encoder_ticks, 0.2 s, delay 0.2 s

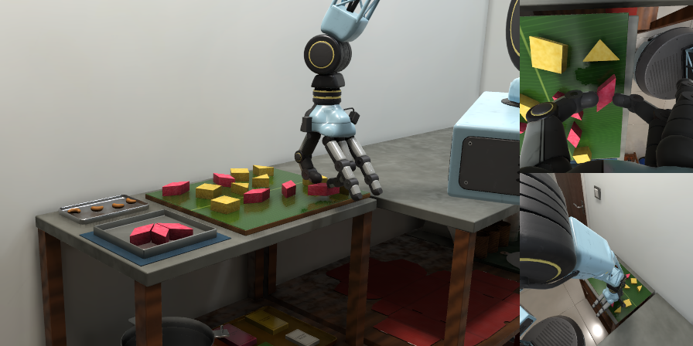R joints 60 45 26 118 -42 28 -155, 493 -344 824, -3 2 -100, -90 44 3, 21, tips 0 -25 158, 30 118 162, 0 20 160, -30 117 163. Torso joints 534. Camera 99 906 1174, 39 -89 -24, -91 -41 2
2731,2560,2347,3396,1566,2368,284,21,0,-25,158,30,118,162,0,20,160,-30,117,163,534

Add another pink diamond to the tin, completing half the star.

2722,2524,2378,3408,1591,2395,293,6,0,-19,156,30,105,171,0,12,157,-30,104,172,534
